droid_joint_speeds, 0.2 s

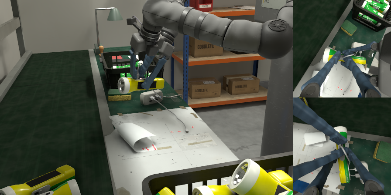R joints 84 6 -104 83 -145 66 48, 628 117 120, 51 24 -83, 43 -90 0, 27. L joints 58 32 -52 85 -135 92 -53, 647 123 159, 22 -44 -87, -91 -42 -2, 10. Camera 739 1154 456, -11 -93 -35, -99 13 -3

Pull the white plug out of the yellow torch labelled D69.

[0.00, 0.00, 0.00, 0.00, 0.00, 0.00, 0.00, 1.00, 0.04, 0.00, -0.01, 0.01, 0.01, 0.03, 0.01, 1.00]
